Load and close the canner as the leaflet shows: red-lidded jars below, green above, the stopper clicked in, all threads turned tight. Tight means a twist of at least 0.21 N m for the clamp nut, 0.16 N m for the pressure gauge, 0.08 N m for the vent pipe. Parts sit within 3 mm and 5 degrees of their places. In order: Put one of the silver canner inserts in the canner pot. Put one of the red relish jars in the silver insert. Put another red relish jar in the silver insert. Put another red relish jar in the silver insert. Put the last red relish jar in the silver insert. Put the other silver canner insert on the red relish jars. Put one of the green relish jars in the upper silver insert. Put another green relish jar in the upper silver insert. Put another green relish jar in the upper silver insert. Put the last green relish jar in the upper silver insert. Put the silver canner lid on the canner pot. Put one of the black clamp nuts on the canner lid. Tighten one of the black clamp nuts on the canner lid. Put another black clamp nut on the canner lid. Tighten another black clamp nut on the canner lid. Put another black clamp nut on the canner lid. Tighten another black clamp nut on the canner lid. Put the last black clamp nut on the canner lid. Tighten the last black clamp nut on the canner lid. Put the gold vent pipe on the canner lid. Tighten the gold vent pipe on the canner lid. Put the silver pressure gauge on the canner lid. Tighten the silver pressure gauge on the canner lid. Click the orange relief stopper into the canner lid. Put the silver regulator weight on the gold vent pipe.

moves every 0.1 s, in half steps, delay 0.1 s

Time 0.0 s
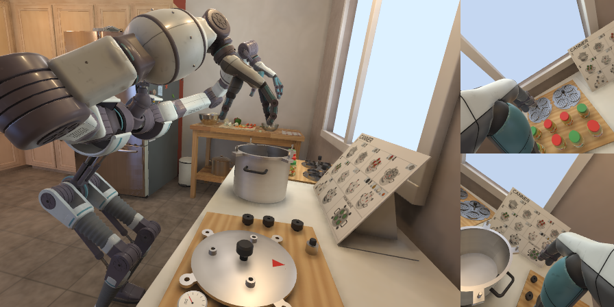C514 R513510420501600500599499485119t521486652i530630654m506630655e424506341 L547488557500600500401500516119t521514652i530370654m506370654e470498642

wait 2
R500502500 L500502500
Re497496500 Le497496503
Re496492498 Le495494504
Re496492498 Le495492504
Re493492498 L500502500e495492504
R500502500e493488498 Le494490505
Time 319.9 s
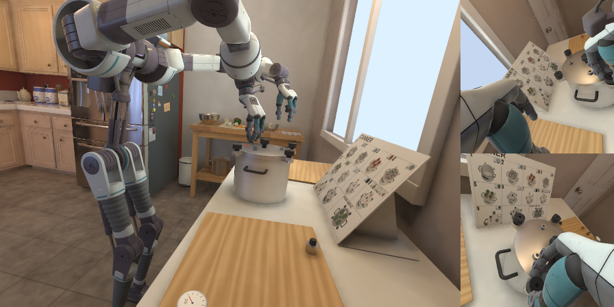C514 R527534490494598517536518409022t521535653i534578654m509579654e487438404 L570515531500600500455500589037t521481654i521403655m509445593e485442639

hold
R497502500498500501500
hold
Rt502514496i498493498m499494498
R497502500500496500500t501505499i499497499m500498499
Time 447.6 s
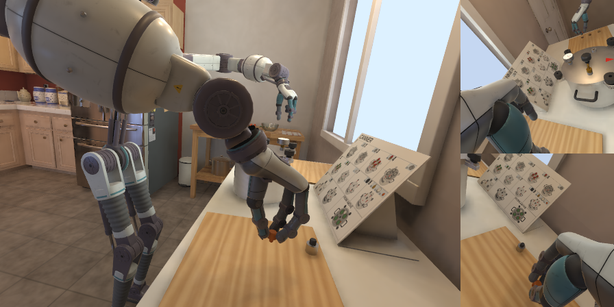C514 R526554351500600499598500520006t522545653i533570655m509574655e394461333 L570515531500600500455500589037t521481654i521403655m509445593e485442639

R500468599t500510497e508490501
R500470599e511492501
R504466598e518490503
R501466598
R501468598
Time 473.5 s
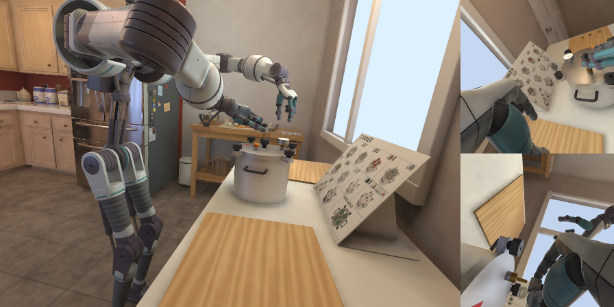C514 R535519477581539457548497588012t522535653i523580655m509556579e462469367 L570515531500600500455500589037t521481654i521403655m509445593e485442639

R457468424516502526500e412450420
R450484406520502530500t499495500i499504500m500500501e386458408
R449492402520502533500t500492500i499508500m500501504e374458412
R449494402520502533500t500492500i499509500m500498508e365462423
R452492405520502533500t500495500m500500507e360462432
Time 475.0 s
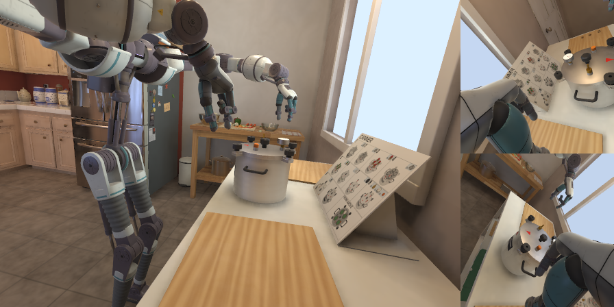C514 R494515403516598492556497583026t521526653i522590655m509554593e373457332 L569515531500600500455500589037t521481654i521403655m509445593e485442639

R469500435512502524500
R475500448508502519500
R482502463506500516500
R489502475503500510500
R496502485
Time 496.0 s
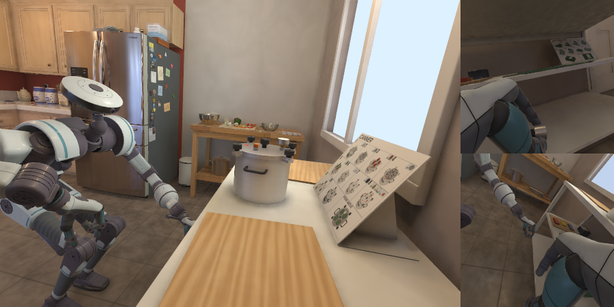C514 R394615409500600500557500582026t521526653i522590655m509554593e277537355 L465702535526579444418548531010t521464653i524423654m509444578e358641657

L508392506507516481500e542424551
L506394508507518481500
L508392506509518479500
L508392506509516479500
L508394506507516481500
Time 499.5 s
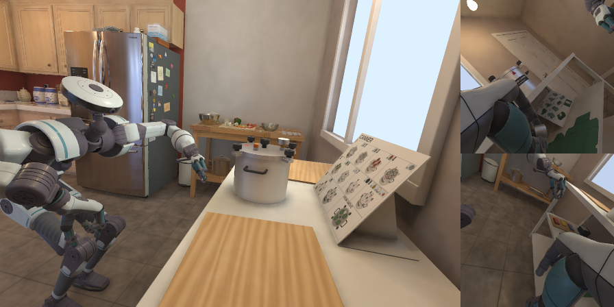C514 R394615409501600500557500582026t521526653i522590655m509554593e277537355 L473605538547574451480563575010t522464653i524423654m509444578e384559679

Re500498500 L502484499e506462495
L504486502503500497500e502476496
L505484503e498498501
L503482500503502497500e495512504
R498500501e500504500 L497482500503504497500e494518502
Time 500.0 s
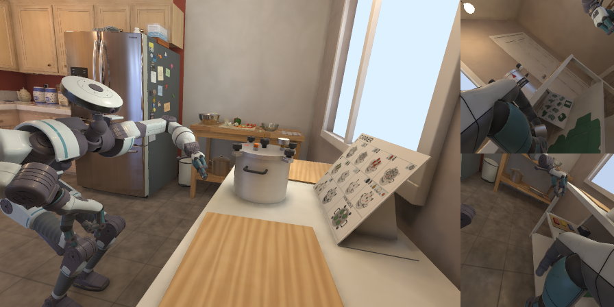C514 R394615409501600500557500582026t521526653i522590655m509554593e276538355 L474601538547574452482562576010t522464653i524423654m509444578e385555679

Re500496497 L497480500500504497500
L500482500500504497500
L502482499500504497500
L500486500502504499500
L500484500500504497500
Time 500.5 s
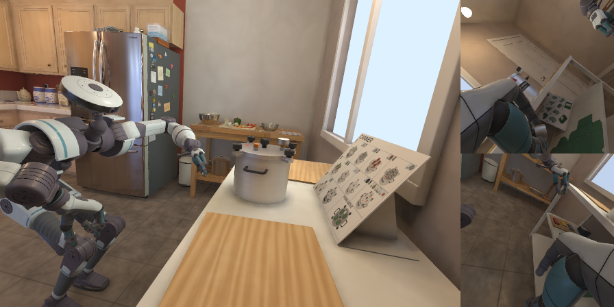C514 R394615409501600500557500582026t521526653i522590655m509554593e277537355 L473596538548573452486561578010t522464653i524423654m509444578e384557680

L500482497502502496500
L502482499503502497500
L502480499
L500482500500502497500
Re500502500 L503454497504506492500e502506499
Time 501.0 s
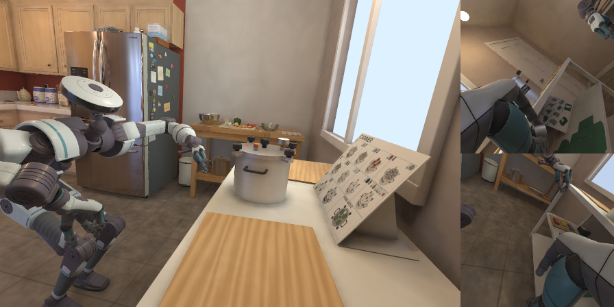C514 R394615409501600500557500582026t521526653i522590655m509554593e276537355 L474591538549573452489560579010t522464653i524423654m509444578e384557680

L503418495510510487500e506502495
Re500504500 L505398493513512484500e515498493
L505390493513512484500
L504392492511512485500
L506392492513512484500
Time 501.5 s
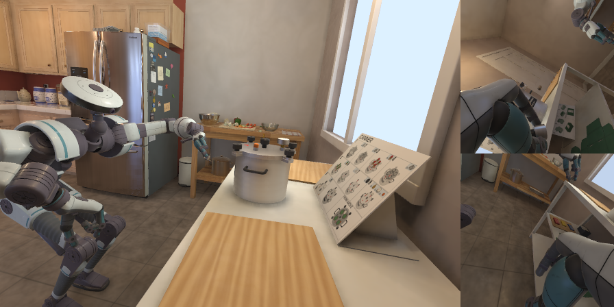C514 R394615409500600500557500582026t521526653i522590655m509554593e276538355 L475568536553571454504553585010t522464653i524423654m509444578e388555678

L505394491513514484500
L505392491513512484500e542478478
L507392489513512484500e548480473
L509394489513512484500e554476465
L517396483513512484500
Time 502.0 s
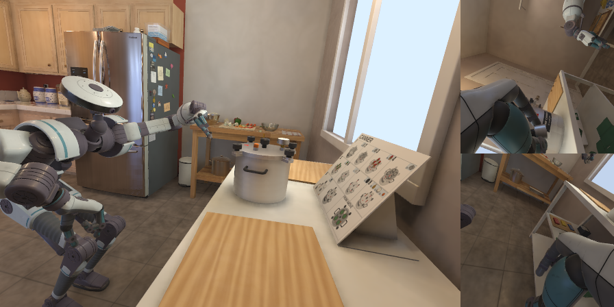C514 R394615409500600500557500582026t521526653i522590655m509554593e276538355 L477538534558568455522540589010t522464653i524423655m509444578e400548671

L525400474514512486500
L536406462514510486500e576462439
L547416453514510486500e582460426
L557434444513510487500
L567448436510508487500
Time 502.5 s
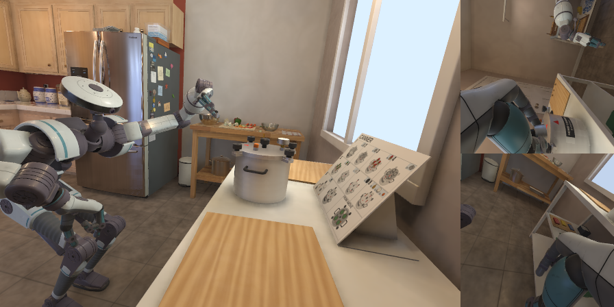C514 R394615409500600500557500582026t521526653i522590655m509554593e276538355 L486513525562565457536524590010t522464653i524423655m509444578e420538653

L573464431508506488500e566462416
L577480427509504489500e557464418
L579492426508502491500e554476418
L579500426505502493500e551484418
L579506426505502493500e547486416
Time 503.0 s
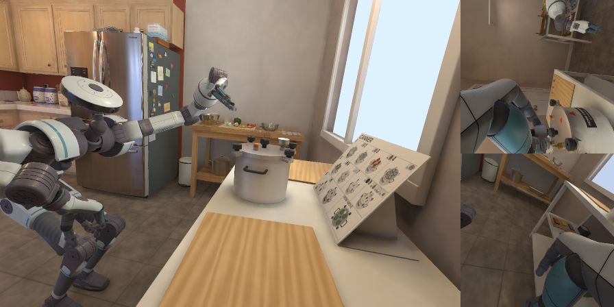C514 R394615409500600500557500582026t521526653i522590655m509554593e277538355 L506506505565564458544514589010t522464653i524423655m509444578e436530629

L579506426505502493500e545486410
L580508425505502493500e539488410
L580506428504502492500e537486407
L571514435502502493500e530494417
L560528444503500495500
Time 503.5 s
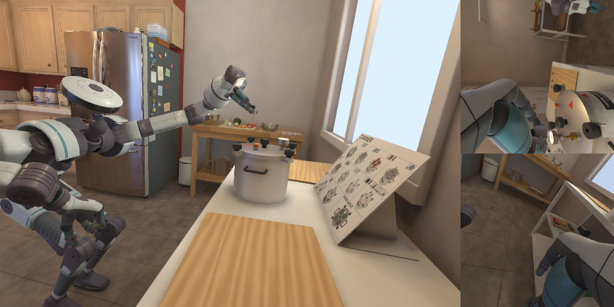C514 R394615409500600500557500582026t521526653i522590655m509554593e277538355 L527507485566562459548508588010t522464653i524423655m509444578e447527604

L544538463
L525546479
L512542495500500497500
L504530502
L500516500
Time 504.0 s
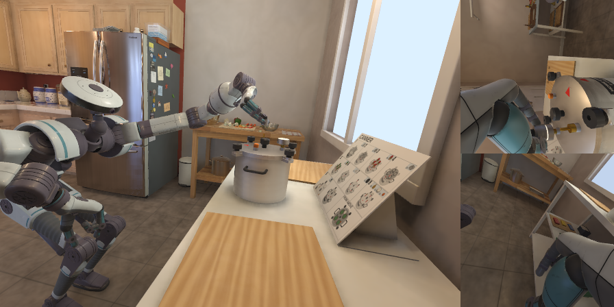C514 R394615409500600500557500582026t521526653i522590655m509554593e276538355 L536517478567562459548505587010t522464653i524423655m509444578e450532599

L499508498
hold
hold
L502508499502500499500
L502518496503500497500e500500503
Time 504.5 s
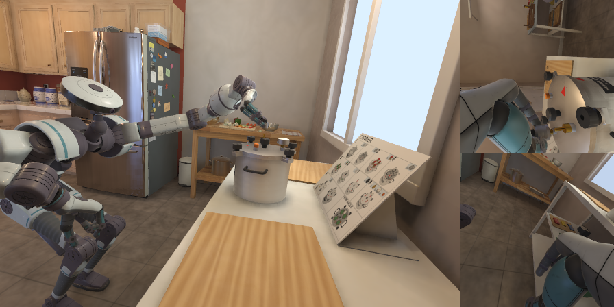C514 R394615409501600500557500582026t521526653i522590655m509554593e276538355 L536519477568562459548505588010t522464653i524423655m509444578e450533599

L500520494e500498506
L500514497502500499500e498502504
L499508498502500499500
hold
hold
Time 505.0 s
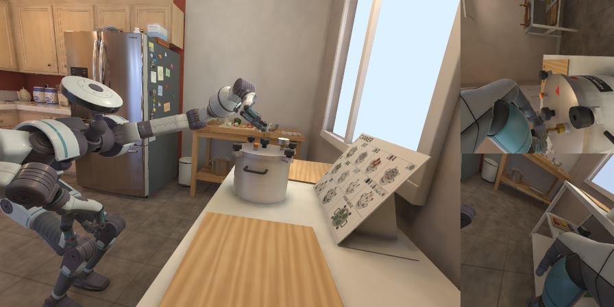C514 R394615409501600500557500582026t521526653i522590655m509554593e276538355 L536523477569561461548502588010t522464653i524423655m509444578e450533600

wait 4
L499498498
hold
hold
hold
L498506501
L498512501
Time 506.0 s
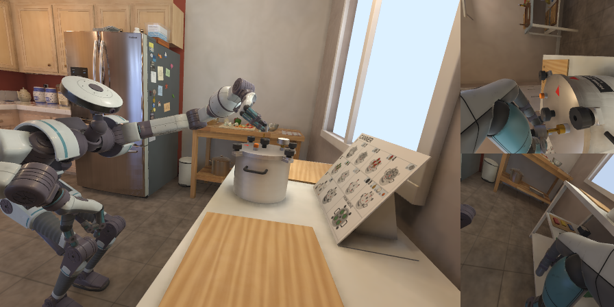C514 R394615409501600500557500582026t521526653i522590655m509554593e276538355 L536523476569561461548502588010t522464653i524423655m509444578e450533600

L501514502
L501512502
L500514500
L499518498
L500518500
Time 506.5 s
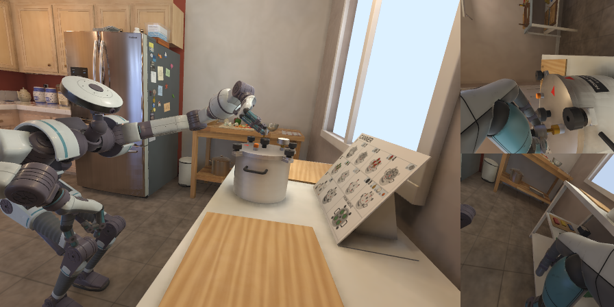C514 R394615409501600500557500582026t521526653i522590655m509554593e276538355 L536527477569561461548502588010t522464653i524423655m509444578e451536601

L500516500
hold
L498502501
hold
hold
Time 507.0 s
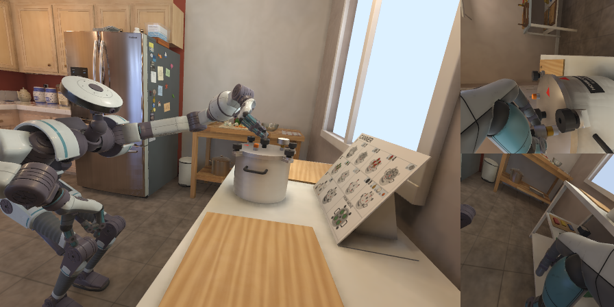C514 R394615409501600500557500582026t521526653i522590655m509554593e276538355 L536530477569561461548502588010t521464653i524423655m509444578e451537602

Lt503487496i502512496
L500500500t501496499i501504499
Lt500501500i500499500
hold
Lt500501500
Li500499500
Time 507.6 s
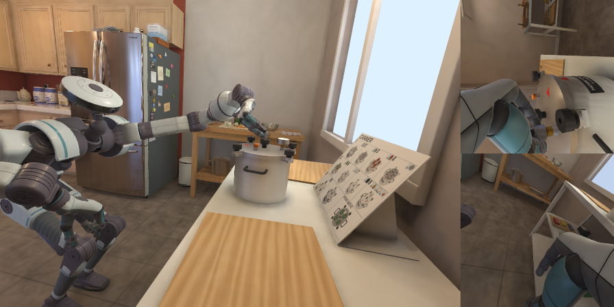C514 R394615409501600500557500582026t521526653i522590655m509554593e276538355 L536530477569561461548502588013t521466653i524421655m509444578e451537602

Lt500503500i499497500
Lt501507500i499492500m500502503
Lt501510500i499489500m500501505
Li499490500m500502509
Lm500501509
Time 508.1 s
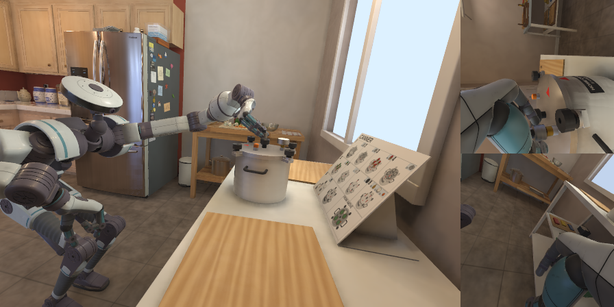C514 R394615409501600500557500582026t521526653i522590655m509554593e276538355 L536530477569561461548502588025t521474653i522412655m509446582e451537602

Lm500499508
L498498501m500499505
L490490506
L479480512e491486518
L469472519m500500501e488480526
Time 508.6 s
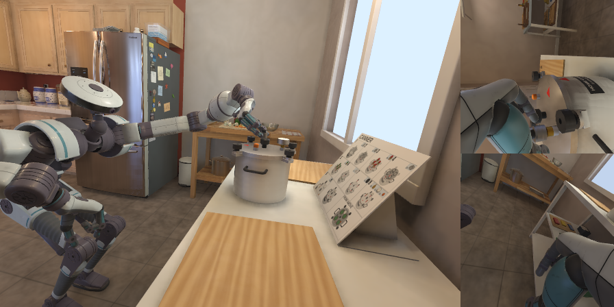C514 R394615409500600500557500582026t521526653i522590655m509554593e276537355 L534528477569561461548502588029t521477653i522408655m509446592e450536604

L460466523e484482531
L456468532e482486538
L454462544500500500500e477484548
L449468564e470492564
L448470578e465500574
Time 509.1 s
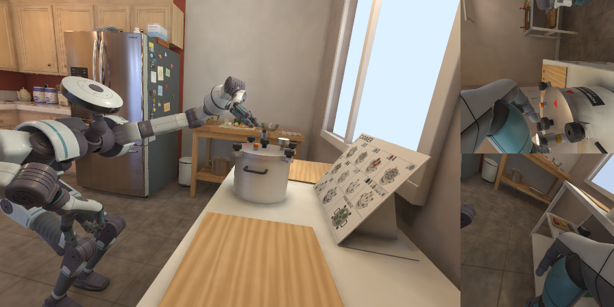C514 R394615409501600500557499582026t521526653i522590655m509554593e276538355 L523519487569561461548502588029t522477653i522408655m509446593e444532616

L449472585e462500573
L449476582e461500569
L454478575
L459478566
L467482554
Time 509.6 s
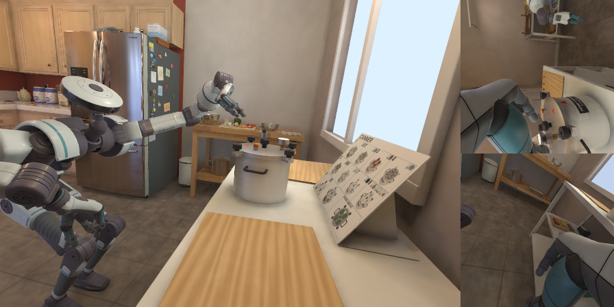C514 R394615409501600500557499582026t521526653i522590655m509554593e276538355 L509512508569561461548502588029t522477653i522408655m509446593e434532635

L475486542
L483490530
L488492520
L493496511
hold
